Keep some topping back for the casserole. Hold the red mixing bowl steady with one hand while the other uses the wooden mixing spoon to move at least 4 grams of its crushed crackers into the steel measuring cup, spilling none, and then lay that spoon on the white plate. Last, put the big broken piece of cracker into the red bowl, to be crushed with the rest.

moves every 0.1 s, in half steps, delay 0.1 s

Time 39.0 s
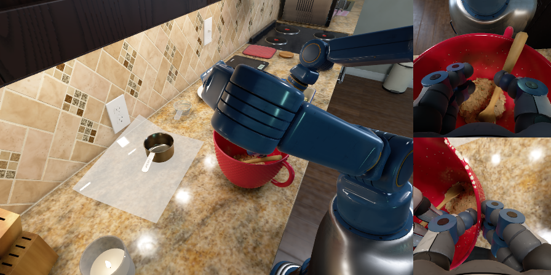C542 R543609396457590496552529581000t500484615i515506618m484506619e616537343 L535609368559571461447498415027t500528615i515479617m485479618e510545316

R500500500 Lt500499502
Lt500498501
Lt500498501
Lt500498500
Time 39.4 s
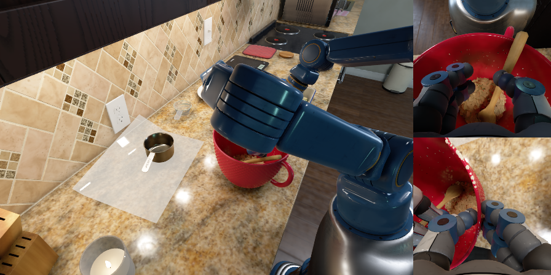C542 R543609396457590496552529581000t500484615i515507618m484506619e616537343 L535609369559571461447498415026t500527617i515479617m485479618e510545317

Lt500498500
Lt500497500
Lt500498499
Lt500498499
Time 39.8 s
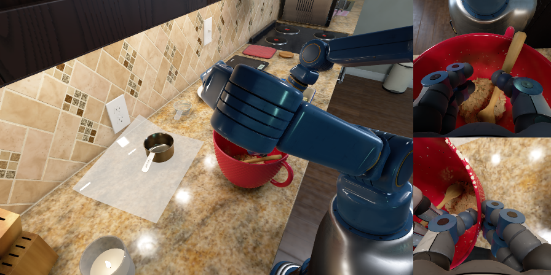C542 R543609396457590496552529581000t500484615i515507618m484506619e616537343 L535609368559571461448498415023t500524617i515479617m485479618e510545317

hold
hold
Rt500507496i500496498m501491494
hold
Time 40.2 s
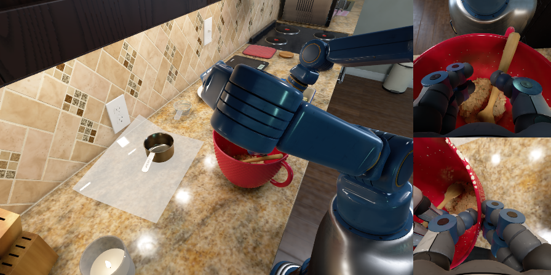C542 R543609396457590496552529581000t500484615i515507618m484506619e616537343 L535609368559571461448498415022t500523616i515479617m485479618e510545317

hold
hold
hold
hold
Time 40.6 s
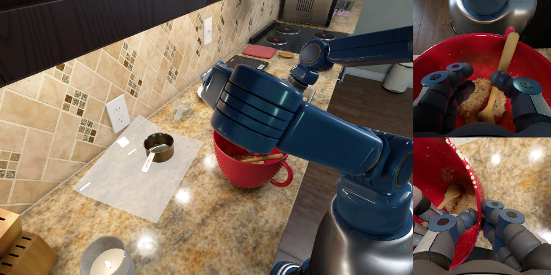C542 R543609396457590496552529581000t500484615i515506618m484507619e616537343 L535609368559571461448498415022t500523616i515479617m485479618e510545317

hold
hold
hold
hold
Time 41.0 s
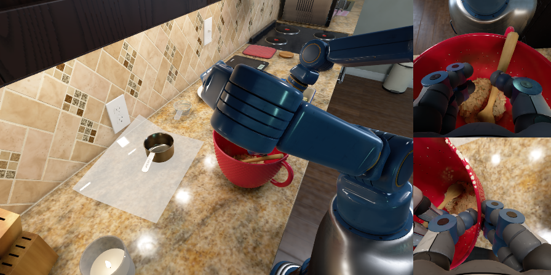C542 R543609396457590496552529581000t500484615i515506618m485507619e616537343 L535609368559571461448498415022t500523616i515479617m485479618e510545317

hold
hold
hold
hold
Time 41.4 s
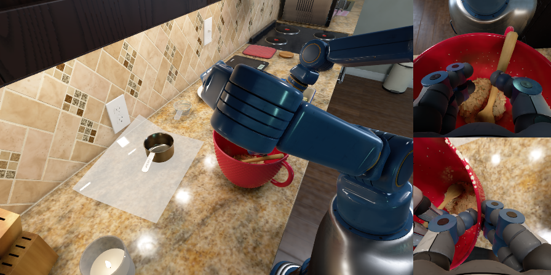C542 R543609396457590496552529581000t500484615i515506618m485507619e616537343 L535609368559571461448498415022t500523616i515479617m485479618e510545317

hold
hold
hold
hold
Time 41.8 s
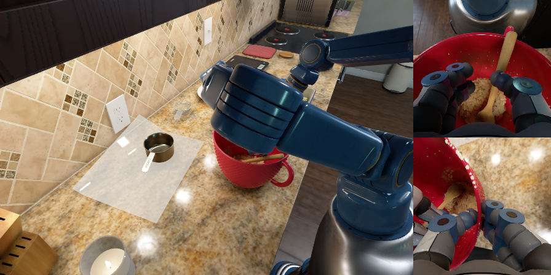C542 R543609396457590496552529581000t500484615i515506618m485507619e616537343 L535609368559571461448498415022t500523616i515479617m485479618e510545317

hold
hold
hold
hold
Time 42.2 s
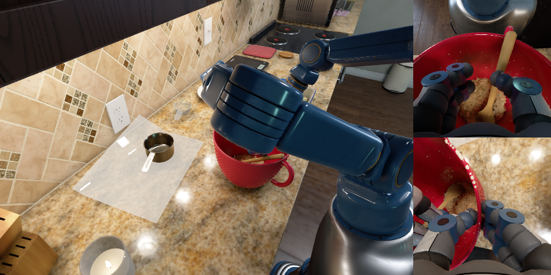C542 R543609396457590496552529581000t500484615i515506618m485507619e616537343 L535609368559571461448498415022t500523616i515479617m485479618e510545317

hold
L495492506
L491484515498504501500
L490490513497512502500
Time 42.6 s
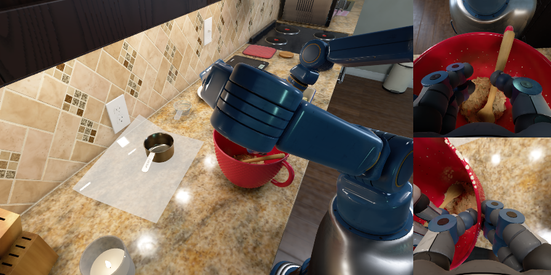C542 R543609396457590496552529581000t500484615i515506618m485507619e616537343 L534608369559571461447498415022t500523616i515479617m485479618e510545317

L491500505495518504500
L488508497494526505500
L487512493493532508500
L487514493493534508500
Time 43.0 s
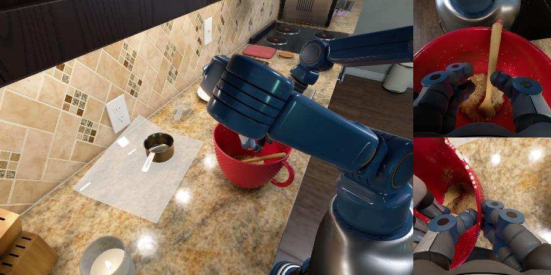C542 R543609396457590496552529581000t500484615i515506618m485507619e616537343 L532609370549571449434492425022t500523616i515479617m485479618e509545324

L488512494492532506500e501494537
L491510495494524505500e506486534
L494506495495516504500e507484522
Le504492512
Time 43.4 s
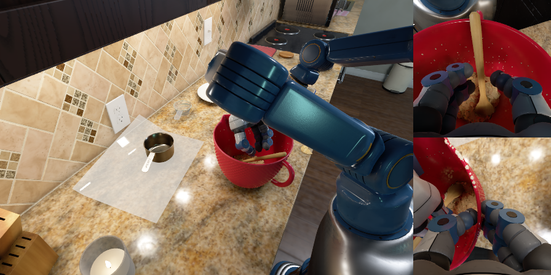C542 R543609396457590496552529581000t500484615i515506618m485507619e616537343 L529611369535570437421486441022t500523616i515479617m485479618e509543331

hold
hold
hold
L500500500
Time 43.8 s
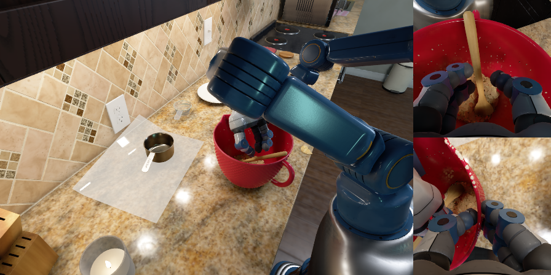C542 R543609396457590496552529581000t500484615i515506618m485507619e616537343 L529611369533569436420485442022t500523616i515479617m485479618e510542333

hold
hold
hold
hold
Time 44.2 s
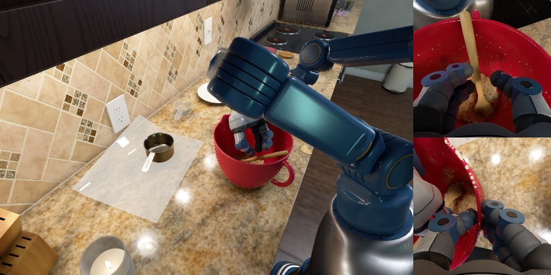C542 R543609396457590496552529581000t500484615i515506618m485507619e616537343 L529611369533569436420485442022t500523616i515479617m485479618e510542333

hold
hold
hold
hold
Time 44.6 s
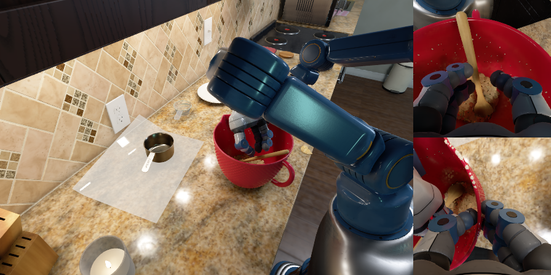C542 R543609396457590496552529581000t500484615i515506618m485507619e616537343 L529611369533569436420485442022t500523616i515479617m485479618e510542333

hold
hold
hold
hold
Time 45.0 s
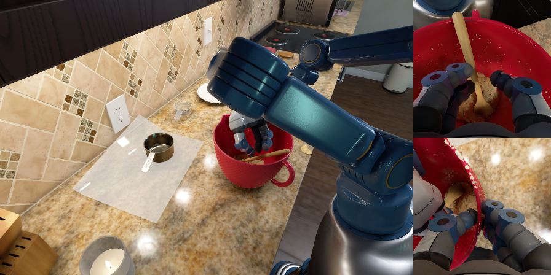C542 R543609396457590496552529581000t500484615i515506618m485507619e616537343 L529611369533569436420485442022t500523616i515479617m485479618e510542333

hold
hold
Ri500495498m501491495
hold
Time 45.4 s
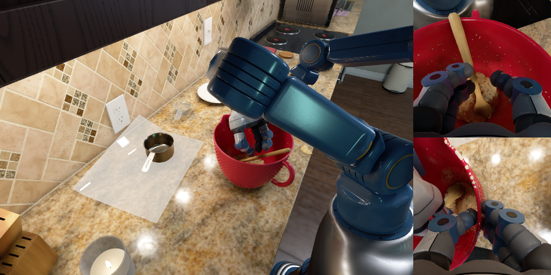C542 R543609396457590496552529581000t500484615i515506618m485507619e616537343 L529611369533569436420485442022t500523616i515479617m485479618e510542333

hold
hold
hold
hold
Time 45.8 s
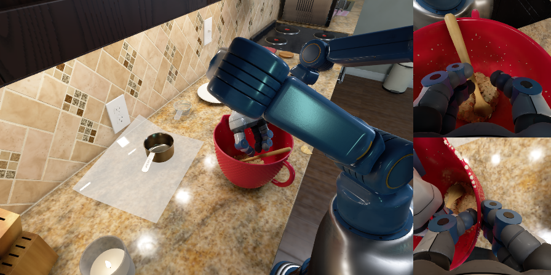C542 R543609396457590496552529581000t500484615i515506618m485507619e616537343 L529611369533569436420485442022t500523616i515479617m485479618e510542333

hold
hold
hold
hold
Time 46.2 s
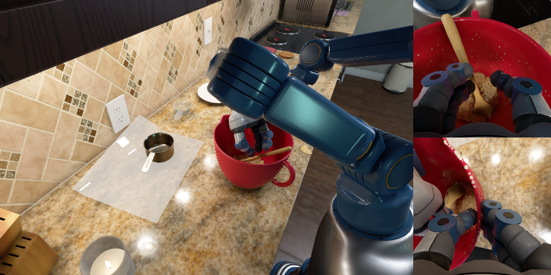C542 R543609396457590496552529581000t500484615i515505618m485507619e616537343 L529611369533569436420485442022t500523616i515479617m485479618e510542333

hold
hold
hold
hold
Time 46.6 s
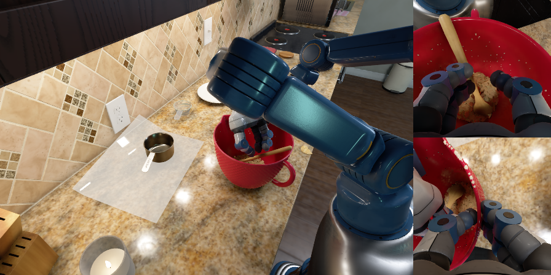C542 R543609396457590496552529581000t500484615i515505618m485507619e616537343 L529611369533569436420485442022t500523616i515479617m485479618e510542333

hold
hold
hold
hold
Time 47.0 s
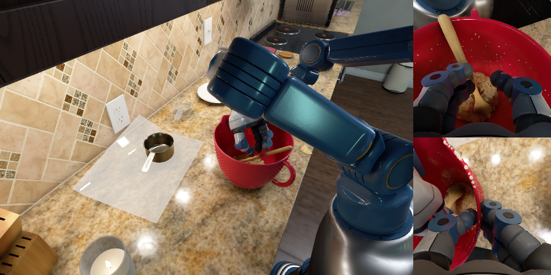C542 R543609396457590496552529581000t500484615i515505618m485507619e616537343 L529611369533569436420485442022t500523616i515479617m485479618e510542333

hold
hold
hold
hold
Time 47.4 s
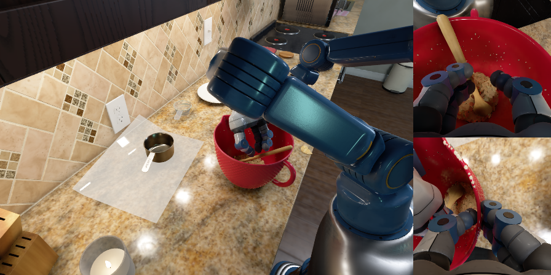C542 R543609396457590496552529581000t500484615i515505618m485507619e616537343 L529611369533569436420485442022t500523616i515479617m485479618e510542333

hold
hold
hold
hold
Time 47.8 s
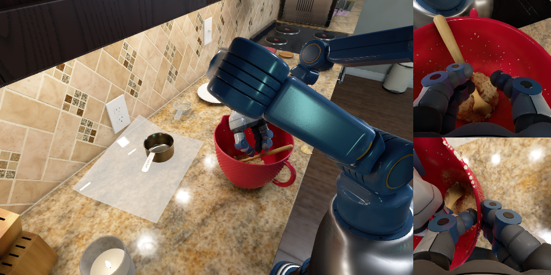C542 R543609396457590496552529581000t500484615i515505618m485507619e616537343 L529611369533569436420485442022t500523616i515479617m485479618e510542333

hold
hold
hold
hold
